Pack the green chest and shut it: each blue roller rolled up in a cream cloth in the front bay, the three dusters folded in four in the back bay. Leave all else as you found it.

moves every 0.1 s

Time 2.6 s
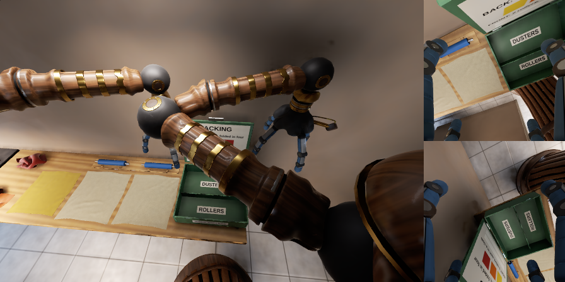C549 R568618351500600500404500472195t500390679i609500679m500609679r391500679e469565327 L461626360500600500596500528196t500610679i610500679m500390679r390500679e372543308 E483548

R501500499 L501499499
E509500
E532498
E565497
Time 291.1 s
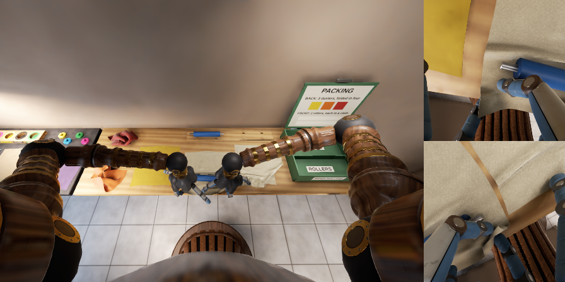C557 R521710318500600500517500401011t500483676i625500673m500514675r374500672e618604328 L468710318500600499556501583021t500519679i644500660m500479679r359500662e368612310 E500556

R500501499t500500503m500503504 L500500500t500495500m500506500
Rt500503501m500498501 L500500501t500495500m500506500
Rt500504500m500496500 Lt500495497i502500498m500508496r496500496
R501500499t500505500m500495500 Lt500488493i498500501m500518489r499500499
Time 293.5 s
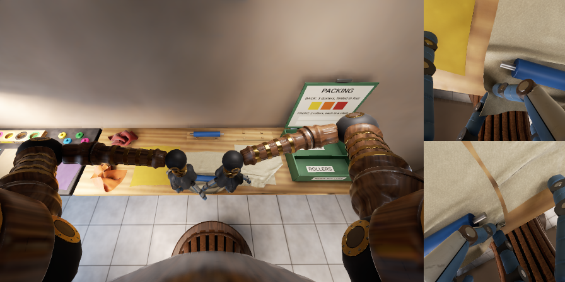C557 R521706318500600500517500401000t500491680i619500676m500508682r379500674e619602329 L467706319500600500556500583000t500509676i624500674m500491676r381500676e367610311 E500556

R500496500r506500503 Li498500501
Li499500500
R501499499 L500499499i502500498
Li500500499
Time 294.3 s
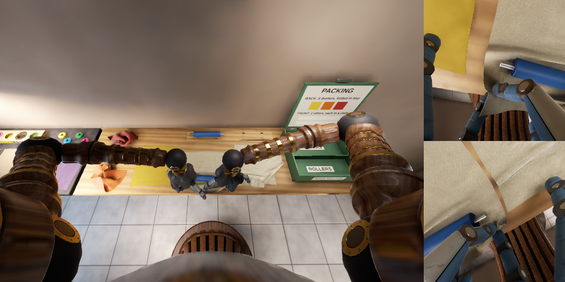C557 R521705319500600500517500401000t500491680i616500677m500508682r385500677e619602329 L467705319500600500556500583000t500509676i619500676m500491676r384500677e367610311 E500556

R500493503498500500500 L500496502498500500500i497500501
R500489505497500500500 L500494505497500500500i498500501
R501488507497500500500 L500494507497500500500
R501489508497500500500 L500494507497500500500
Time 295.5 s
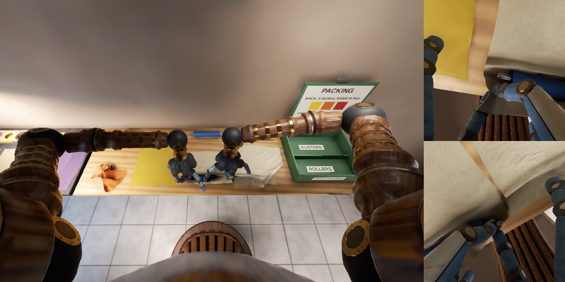C557 R521698329500598482517482403000t500491680i616500677m500508682r385500677e619594331 L467701328500598481556516581000t500509676i616500677m500491676r384500677e369605317 E500556

R500500509495501500500 L500499508495500500500
R501500509494500500500 L500499507494500500500
R501500510494500501500 L500500507494500500500
R500502510495500501500 L500501508495500500500
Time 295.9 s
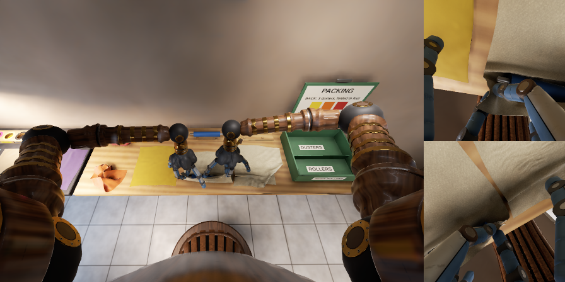C557 R522698333500596473517473405000t500491680i616500677m500508682r385500677e618595332 L467701331500596473556523579000t500509676i616500677m500491676r384500677e372605319 E500556

R500504511495500500500 L501501508495500500500
R500504511495500500500 L500501508495500500500
R500504510495500500500 L500501507495500500500
R501504508494500500500 L501501506494500500500
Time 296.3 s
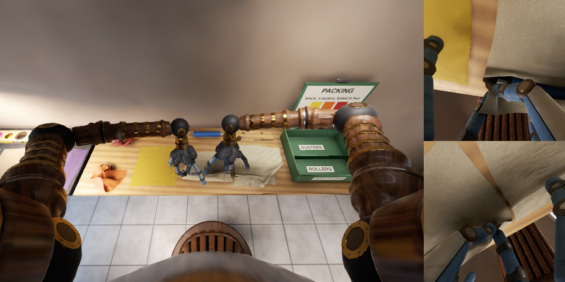C557 R521700338499594465517466408000t500491680i616500677m500508682r385500677e615596333 L467702334500594465556529577000t500509676i616500677m500491676r384500677e375605321 E500556

R501504505494500500500 L501501505494500500500
R500502503496500500500 L500500503496500500500
hold
hold
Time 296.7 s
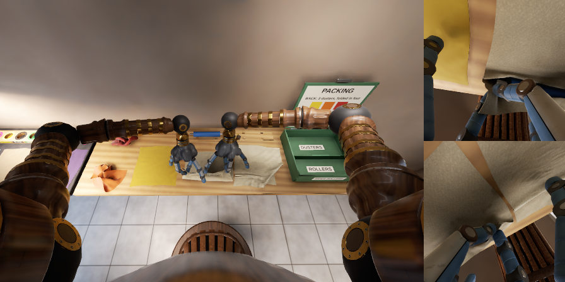C557 R521701339499591459517460410000t500491680i616500677m500508682r385500677e612598333 L467702336500591459556534575000t500509676i616500677m500491676r384500677e377606322 E500556

hold
hold
hold
R500502502501500500500 L500500500501500500500
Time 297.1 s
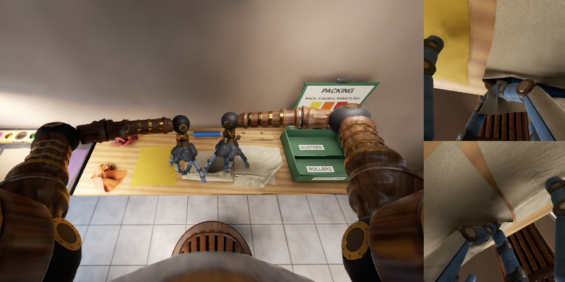C557 R521701339499591459517460410000t500491680i616500677m500508682r385500677e613598334 L467702336500591459556534575000t500509676i616500677m500491676r384500677e377606323 E500556

R500503504502500500500 L500500500502500500500
R501504504502500500500 L500500501503500500500
R501504505503500500500 L500501501
R500505506503500500500 L500501501502500500500
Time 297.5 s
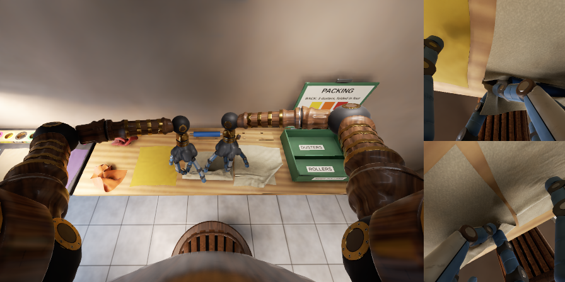C557 R522703342499593462517463409000t500491680i616500677m500508682r385500677e612598334 L467703337500592462556531576000t500509676i616500677m500491676r384500677e377606322 E500556

R500505506503500500500 L501500501503500500500e501503499
R500503505 L500500501
R500501504502500500500t500522486m500468478r499500500 L500500501502500500500
R500501503502500500500t500516490i508500496m500476484r492500496 L500500501502500500500t500488492m500520487
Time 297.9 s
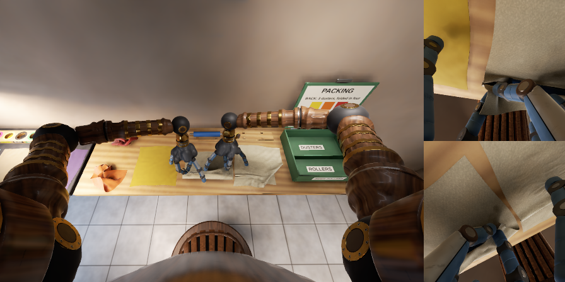C557 R521705345500594465517466408000t500491680i616500677m500508682r384500677e611598334 L467703338500594465556529577000t500509676i616500677m500491676r384500677e376606322 E500556

R500500502502500500500t500508495i520500488m500489492r483500491 L501500501502500500500m500519487
R500499502502500500500t500496498i521500487m500504496r478500487 L501500501t500492495i508500496m500514491r492500496
Rt500500499i516500489m499499497r479500486 L501500501501500500500t500501500i520500488m500501499r480500488
R500500500501500500500t500494499i513500490m499504497r485500488 L501500501501500500500t500507502i521500487m500493502r479500488
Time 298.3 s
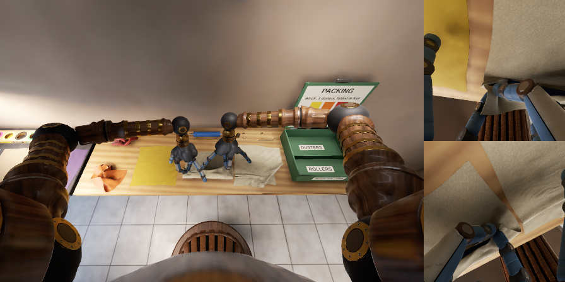C557 R521705346500594467517468407001t500490679i636500665m500510679r363500665e611598334 L467704339500594467557527578000t500510676i623500674m500491676r377500674e376606322 E500556

R500500501501500500500t500497500i510500492 L501499501502500500500t500508503i516500489m500491503r484500489
R500499501501500500500t500492500m500509499 L501499501t500509503i513500490m500489504r486500489
R500499500502500500500t500497501m500504501 L501499500501500500500t500504501i510500492m500494502r495500495
R500499500t500493500m500507501 L502500501501500500500t500504500m500495501r495500496
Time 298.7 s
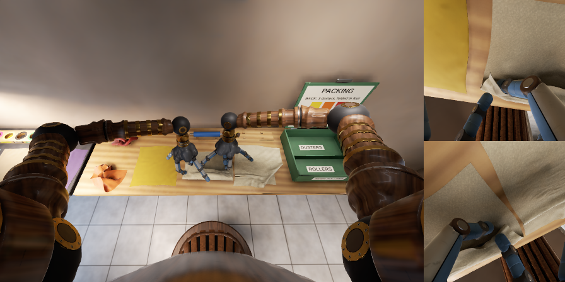C557 R521705347500595469517470406013t500484679i645500658m500516678r355500658e611597334 L468704339500595469556526578018t500519679i643500660m500482679r360500663e376606322 E500556

R500499500501500500500t500496500m500504501r499500500 Lt500501500m500498500r495500496
R500499500501500500500t500493500m500507501 L502499501501500500500t500504500m500495500r492500493
R500500500501500500500t500498500m500503500 L501499501502500500500t500502500m500498500r495500496
R500500501501500500500t500494500m500506500 L501500502t500505500m500495500r497500497
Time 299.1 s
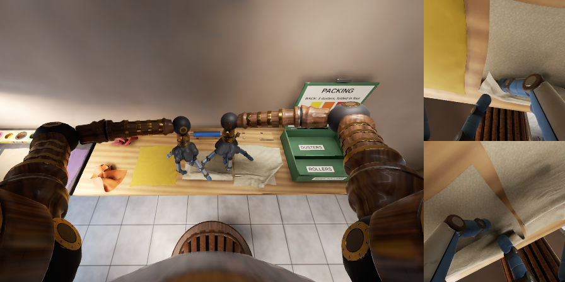C557 R521705347500596470517471406025t500478679i646500658m500522679r353500657e611597334 L468704340500595470556524579025t500522679i646500658m500478679r355500658e376605322 E500556

R500499501502500500500t500498500m500503500 L501500501501500500500t500502500m500498500
R500499501t500494500m500506500 L502499502501500500500t500506500m500494500
R500499501501500500500 L502499502502500500500t500504500
R500499502502500500500 L502500503502500500500
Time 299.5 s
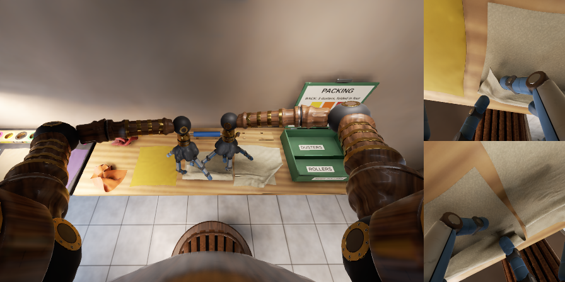C557 R521705348500596472517473405035t500472679i646500658m500527678r354500657e611596335 L469704342500596472556523579036t500528679i646500658m500473679r354500657e377605323 E500556

R500499503503500500500 L501500505503500500500
R500499504503500500500 L501500507503500500500
R500499505503500500500m500501500 L501500509503500500500t500501500m500499500
R500498506504500500500 L501500510504500500500
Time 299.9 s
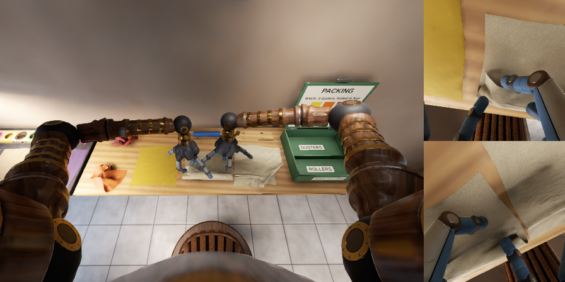C557 R521705351500597476517477404038t500471679i646500658m500528679r354500657e612596335 L469704345500597476557520580038t500529679i646500658m500471679r354500657e377605323 E500556

R500498506504500500500 L500500511504500500500
R500498505503500500500 L500500511503500500500
R501498505503500500500 L500500512503500500500
R501498505503500500500 L500499511503500500500
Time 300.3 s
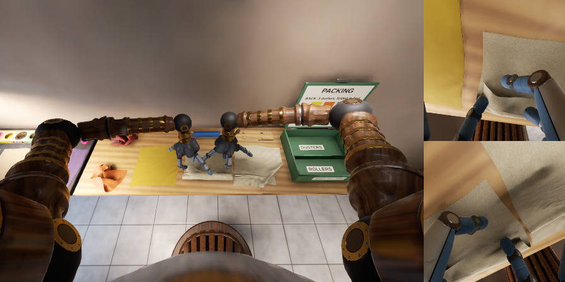C557 R521704354500598481517481403038t500471679i646500658m500529679r354500657e612594335 L469705351500598481557516581040t500529679i646500658m500471679r354500657e378604324 E500556

R500498504503500500500t500499500m500501500 L500499509504500500500
R500499503503500500500 L500500508504500500500
R500499502503500500500 L500500506503500500500
R500499501
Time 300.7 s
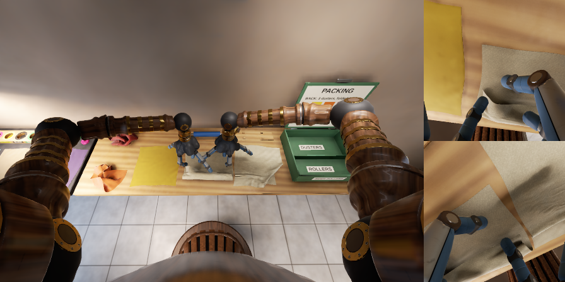C557 R521704356500599485517485402040t500470679i646500658m500530679r354500657e612593335 L469705355500599485557512582040t500530679i646500658m500471679r354500657e378603325 E500556

hold
hold
hold
R499497497502494501500 L501497497502504500500
R498495495503488502500 L501494496503508500500
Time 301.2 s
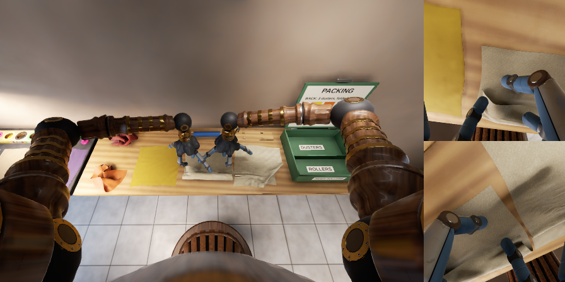C557 R521704356500599487520487403040t500470679i646500658m500530679r354500657e612593335 L469704355500599487558511580040t500530679i646500658m500471679r354500657e378602325 E500556

R497493493503486502500 L500492494503509499500e497497499
R497492492503486501500 L500491493503509499500
R497491491503486501500 L500491493503509499500
R497493490503486501500 L500492493503509499500
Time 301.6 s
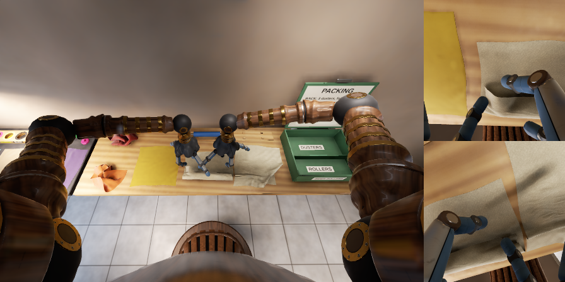C557 R519701353500600491541492409040t500470679i646500658m500530679r354500657e612589337 L470701353500600491569506572040t500530679i646500658m500471679r354500657e376600325 E500556

R497495490503486501500 L500494492503509499500
R496496490503486501500 L501495491502509499500
R497497490502486501500 L500497490502509500500
R498499488502486500500 L500499490502509500500
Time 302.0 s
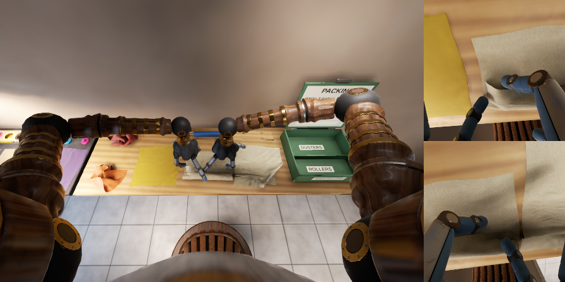C557 R518699349500600496560496420040t500470679i646500658m500530679r354500657e612586338 L469699350500600495579503562040t500530679i646500658m500471679r354500657e374597325 E500556

R499500487502486500500 L501500489502509500500
R498499486502486500500r498500498 L501500487502510500500
R498499485502486500500r498501498 L500500485502510500500
R499500484502486500500r500501500 L500500485502509500500
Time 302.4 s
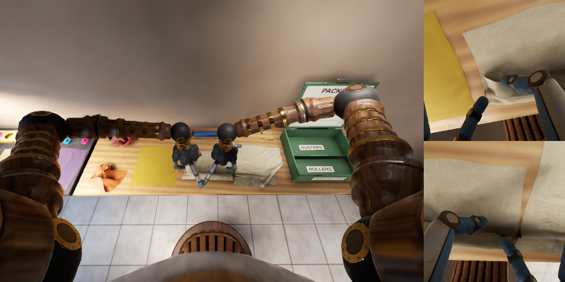C557 R517699344501600499576499434040t500470679i646500658m500530679r354500657e610584339 L469699344499600498587501549040t500530679i646500658m500471679r353500657e373596325 E500556

R499501483502486500500 L501500485503509500500
R499500483502486500500 L501500484502510501500
R499500484502486499500 L501500484502510501500
R500500485502487499500 L500500485502509500500
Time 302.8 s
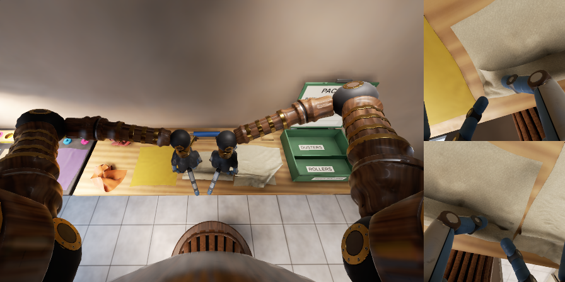C557 R516700337502600503588500452040t500470679i646500658m500530679r354500658e608582341 L470700338499600502593500536040t500530679i646500658m500471679r354500657e373594325 E500556

R500501485502487500500 L500500486502509500500
R499501487502486500500 L501501486502510500500
R500501488502486500500 L501501488502510500500
R501501490502486500500 L500501490502509500500
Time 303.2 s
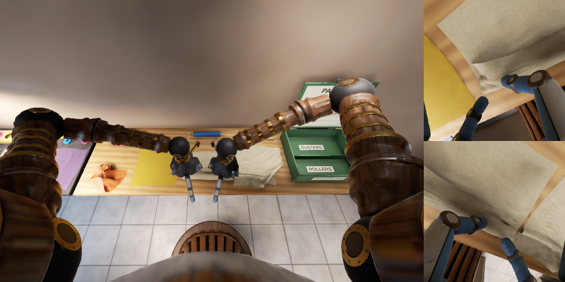C557 R516700332501600506596501472040t500470679i646500658m500530679r354500658e606580342 L470700333500600506598499522040t500530679i646500658m500471679r354500657e373593325 E500556

R500500492502486500500 L500501493502509500500
R500501495502488500500 L501501495502509500500
R500502497501493500500 L501501497501506500500
R501503498 L500502498
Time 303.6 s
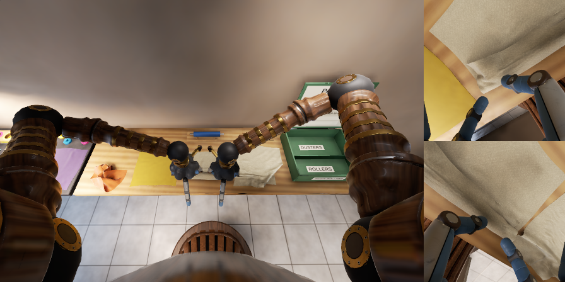C557 R516701330500600509599501489040t500470679i646500658m500530679r354500658e604579343 L470701331501600508600499509040t500530679i646500658m500471679r354500657e373591326 E500556

R501503498 L500503499
R501503498500500500500 L501504499
R500503499 L501503498
R500502500 L500502499
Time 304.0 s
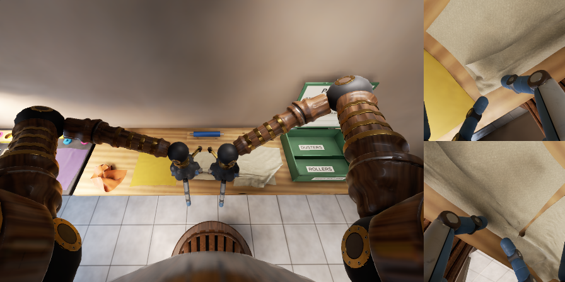C557 R516702330500600509599501489039t500471678i646500658m500530679r354500658e604580343 L470702331501600508600499509039t500529679i646500658m500471679r354500657e374592326 E500556

R501502503 L500501502
R501501506 L500501506t500501500
R501501510t500498501 L500501510
R501501513 L499501512
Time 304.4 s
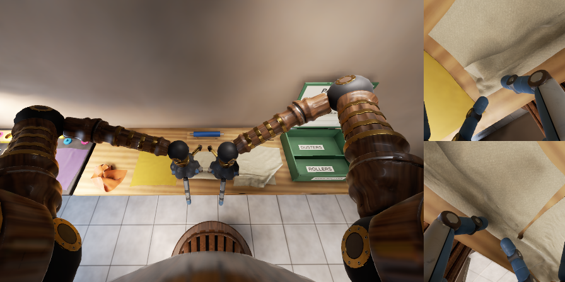C557 R516702332499600509599502489039t500472678i646500658m500530679r354500658e604579344 L470702333501600508600498509039t500529678i646500658m500471679r354500657e374592327 E500556

R501502512t500497502 L499502512t500502501
R501503511 L499503511e503501502
R501503510 L499504510e502503501
R501504510t500495502 L499505510
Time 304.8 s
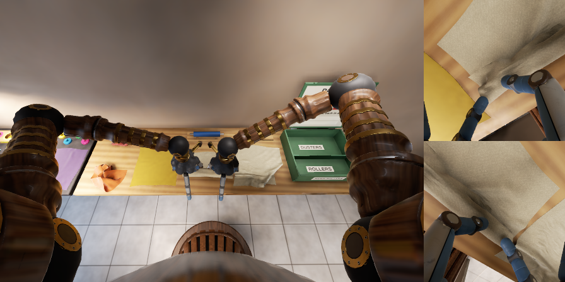C557 R516703338499600509599502489038t500472678i646500658m500530679r354500658e604578344 L470702339502600508600497509039t500529678i646500658m500471679r354500657e374591327 E500556

R500505510t500495502 L498506510t500502502
R500506510t500494503 L498508510
R500506509 L498509509
R500505507 L498508506
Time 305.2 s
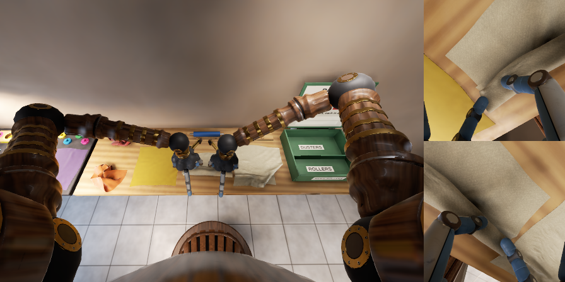C557 R516704342499600509599502489042t500469680i646500658m500530679r354500658e603578344 L470704343502600508599497510039t500529679i646500658m500471679r354500657e374591328 E500556

R499498504t500498501 L499501503
R500491501t500502499 L500492501
R501488499t500503498 L501488499501500501500t500499499
R501489500 L501489499
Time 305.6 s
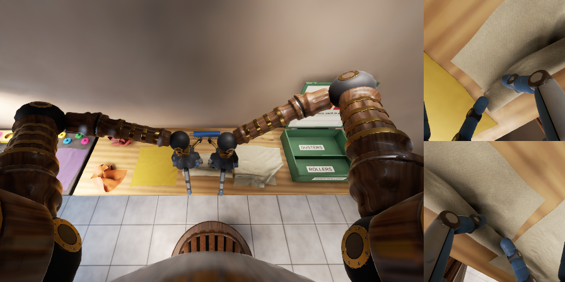C557 R516702343500600509599501489042t500469680i646500658m500530679r354500658e604576344 L470702344501600508600499510041t500531680i646500658m500471679r354500657e375589328 E500556

R501494500 L500493500
R500498500
hold
hold
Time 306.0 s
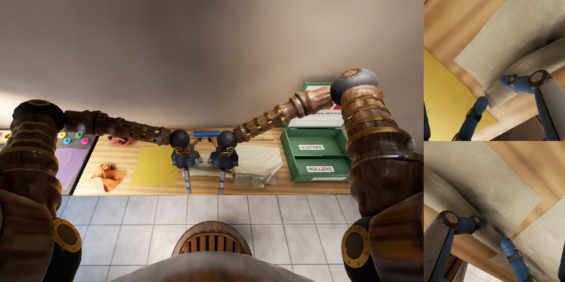C557 R516701343500600509599501489040t500470679i646500658m500530679r354500658e604575344 L470700345500600509600499510040t500530679i646500658m500471679r354500657e375588328 E500556

R501500489 L501500489
R501499480 L501499480
R500499478 L500499478
R500500482 L500500482
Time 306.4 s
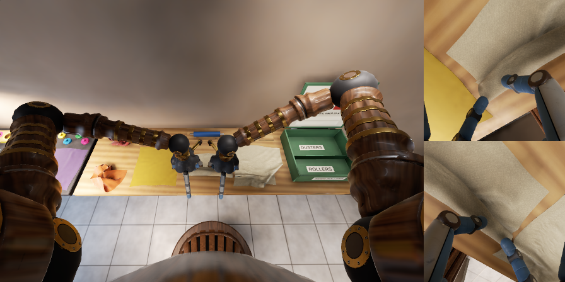C557 R516700337500600509599501489040t500470679i646500658m500530679r354500658e604576344 L470700338500600509600499509040t500530679i646500658m500471679r354500657e374589327 E500556

R500502489 L500502490
R500504496 L500504496
R500505499 L500505498
R501505500 L501505499
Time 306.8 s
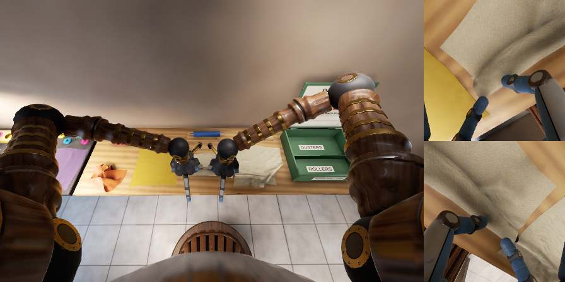C557 R516702335500600509599501489040t500470679i646500658m500530679r354500658e604578343 L470702336500600509600499510040t500530679i646500658m500471679r354500657e374591327 E500556

R501502503 L501502503
R501502507 L500501507
R501502511 L500501511
R501502514t500499501 L500502514
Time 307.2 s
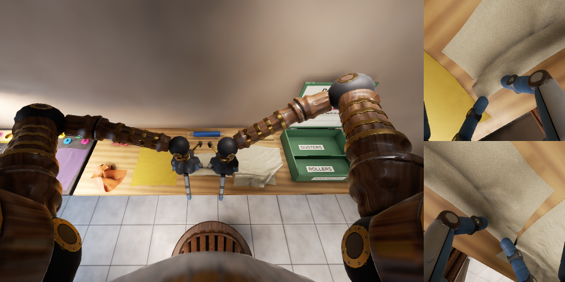C557 R516702338499600509599502489039t500471678i646500658m500530679r354500658e604578344 L470702339501600509600498509039t500529678i646500658m500471679r354500657e374591328 E500556

R502503514t500498502 L499502514t500502501
R502504513 L499503513
R502504512 L499505512t500502502
R502506511t500496502 L499506511
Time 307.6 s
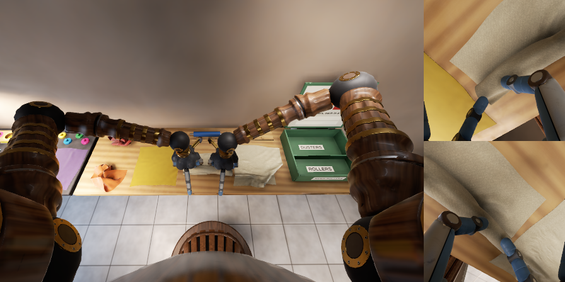C557 R516703344499600509599502489038t500472678i646500658m500530679r354500658e604576344 L470702345502600509600498510039t500528678i646500658m500471679r354500657e375589329 E500556

R501507511t500496502 L498508511t500503502
R501507511 L498509511t500503502
R500505510 L500508509
R500501507t500500501 L500502507
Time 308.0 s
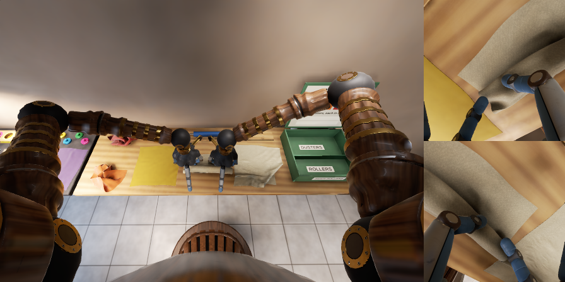C557 R516705348500600508599501489042t500469680i646500658m500530679r354500658e603577344 L470705349501600508600499510041t500531680i646500658m500471679r354500657e377590329 E500556

R500496504t500501499 L500496504t500499499
R501492502t500502499 L500491502
R501489500 L500488500
R501488500 L500488500
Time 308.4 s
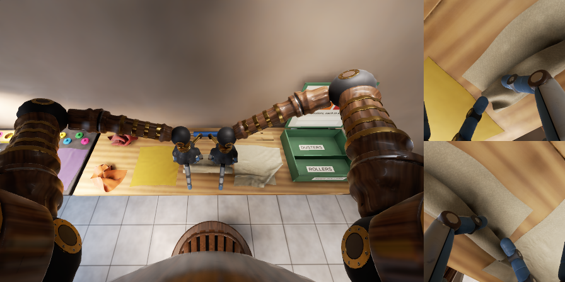C557 R516702350500600509599501489040t500470679i646500658m500530679r354500658e603575344 L470702351500600509600499510040t500530679i646500658m500471679r354500657e377588330 E500556

R500492500 L501492500
R500497499
hold
hold
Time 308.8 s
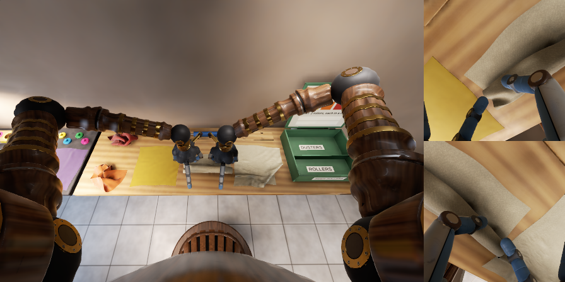C557 R516700350500600509599501489040t500470679i646500658m500530679r354500658e604573344 L470701351500600509600499510040t500530679i646500658m500471679r354500657e376587330 E500556

R500500487 L500499486
R500500473 L500499472
R500499463 L500499463
R500499459 L501499459
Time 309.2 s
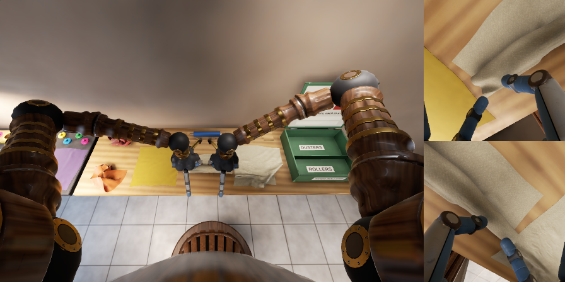C557 R516700338500600509599501489040t500470679i646500657m500530679r354500658e604575343 L470700339500600509600499510040t500530679i646500658m500471679r354500657e375588328 E500556

R500500458 L501500457e496513492
R501500459 L500500458
R500500462 L500500461
R500501466 L501500466
